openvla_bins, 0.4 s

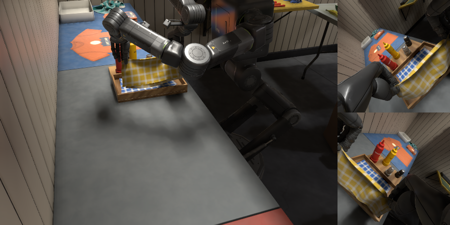R 24 -254 1239, -1 81 59, -49 -52 70, 0, tips 15 32 124, 20 47 124, 3 46 125, -13 47 122, -27 49 110. L -177 -219 1189, 0 80 59, 9 59 -80, 0, tips 15 -35 125, 21 -49 125, 3 -48 126, -13 -47 122, -27 -48 109. Base. Camera 688, 0 -82 -57

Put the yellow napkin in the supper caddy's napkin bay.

119 147 172 128 128 128 0 128 128 128 128 128 128 128 128 128 128 128 128 128 128 128 119 147 173 127 128 129 0 128 128 128 128 128 128 128 128 128 128 128 128 128 128 128 128 128 128
